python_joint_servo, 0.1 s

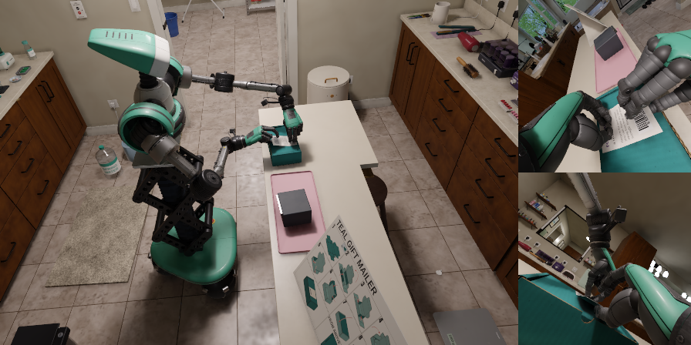R joints 50 30 -91 108 -53 -80 100, 503 5 977, 87 6 -49, 49 3 87, 23, tips 15 26 124, 23 64 125, 7 64 125, -10 42 59, -22 40 54. L joints 67 19 -58 64 82 -69 -42, 577 8 961, 1 -1 -100, -24 97 -1, 8, tips 16 -37 123, 23 -59 125, 6 -60 124, -10 -40 66, -21 -39 59. Torso joints 315. Base. Camera 449 -1315 2007, -2 73 -68, 100 -5 -8
right.servo_j([0.864, 0.520, -1.585, 1.887, -0.920, -1.388, 1.752])
right.gripper.move(0.023)
right.move_thumb(0.015, 0.026, 0.124)
right.move_index(0.023, 0.064, 0.125)
right.move_middle(0.007, 0.064, 0.125)
right.move_ring(-0.010, 0.042, 0.059)
right.move_little(-0.022, 0.040, 0.054)
left.servo_j([1.168, 0.325, -1.017, 1.126, 1.431, -1.197, -0.741])
left.gripper.move(0.008)
left.move_thumb(0.016, -0.037, 0.123)
left.move_index(0.023, -0.059, 0.125)
left.move_middle(0.006, -0.060, 0.124)
left.move_ring(-0.010, -0.040, 0.066)
left.move_little(-0.021, -0.039, 0.059)
torso.move(0.315)
base.move(0.000, 0.000, 0.000)

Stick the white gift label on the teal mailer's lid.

right.servo_j([0.867, 0.520, -1.582, 1.886, -0.913, -1.383, 1.750])
right.gripper.move(0.029)
right.move_thumb(0.015, 0.021, 0.124)
right.move_index(0.023, 0.065, 0.125)
right.move_middle(0.007, 0.065, 0.125)
right.move_ring(-0.010, 0.040, 0.065)
right.move_little(-0.021, 0.039, 0.058)
left.servo_j([1.159, 0.316, -1.026, 1.101, 1.426, -1.192, -0.755])
left.gripper.move(0.028)
left.move_thumb(0.014, -0.024, 0.126)
left.move_index(0.025, -0.068, 0.127)
left.move_middle(0.007, -0.065, 0.127)
left.move_ring(-0.010, -0.040, 0.065)
